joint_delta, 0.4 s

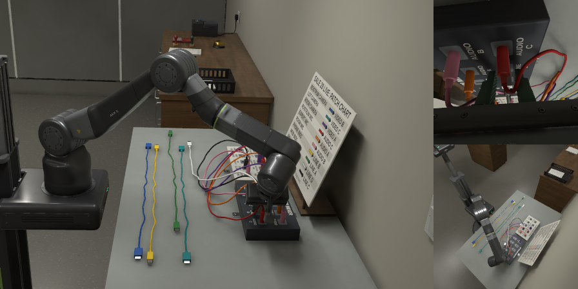R joints 26 62 47 33 90 -122, 635 -208 922, 0 62 -79, -100 0 1, 27. Torso joints 475. Base. Camera 369 -1478 1664, 9 91 -39, 100 -8 6

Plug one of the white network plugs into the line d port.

R506482488483516508500 B500500500
